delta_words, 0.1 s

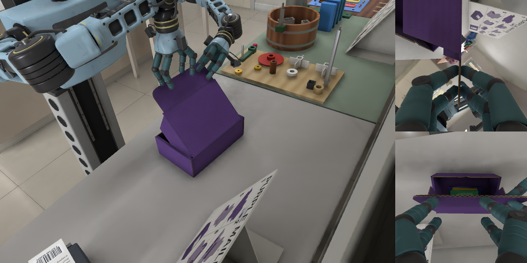R -94 438 714, 5 100 -4, 68 0 74, 60, tips 18 -41 131, 19 35 131, -19 41 131, -19 -41 131. L -21 476 785, -46 25 -85, 53 -69 -49, 0, tips 19 4 130, 19 -9 130, -19 -9 130, -19 4 130. Base. Camera 1486, -6 67 74, 100 8 0

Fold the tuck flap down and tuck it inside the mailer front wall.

R right 1 down 3 tipaway 0 open 9i500510501m500501500 L left 1 up 1 near 1 tipaway 0 open 1t500486492i500523487m500523487r500482489 B500500500
